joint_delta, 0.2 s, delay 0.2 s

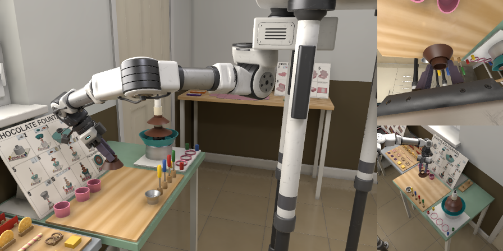R joints -51 97 111 82 52 92 -50, 696 79 159, -51 -26 -82, 46 -89 0, 37. Torso joints 674. Base. Camera 176 947 562, 26 -92 -29, -96 -27 0

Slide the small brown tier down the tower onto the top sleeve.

R541541454562447486396487
